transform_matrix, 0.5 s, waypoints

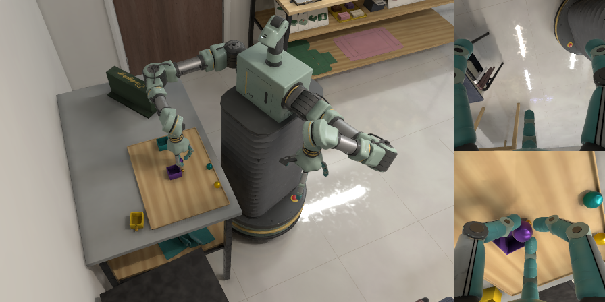R 474 -72 71, -8 3 -100, -16 99 4, 24, tips 0 -21 147, 13 7 144, -20 14 147. L 301 428 309, 0 0 -100, 0 -100 0, 142, tips 0 82 147, 71 -41 147, -71 -41 147. Base. Camera 1040 835 1467, -42 -46 -79, -74 67 1
right matrix: -0.984 -0.158 -0.078 0.474 -0.161 0.986 0.031 -0.072 0.072 0.043 -0.996 0.071; gripper: 0.024; thumb: 0.000 -0.021 0.147; index: 0.013 0.007 0.144; middle: -0.020 0.014 0.147
left matrix: 1.000 0.000 -0.001 0.301 0.000 -1.000 -0.003 0.428 -0.001 0.003 -1.000 0.309; gripper: 0.142; thumb: 0.000 0.082 0.147; index: 0.071 -0.041 0.147; middle: -0.071 -0.041 0.147
base: 0.000 0.000 0.000

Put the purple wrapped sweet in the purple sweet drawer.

right matrix: -0.986 -0.155 -0.064 0.517 -0.157 0.987 0.028 -0.069 0.059 0.037 -0.998 0.059; gripper: 0.009; thumb: 0.000 -0.014 0.144; index: 0.013 0.008 0.144; middle: -0.014 0.004 0.143
left matrix: 1.000 0.000 -0.001 0.300 0.000 -1.000 -0.003 0.428 -0.001 0.003 -1.000 0.309
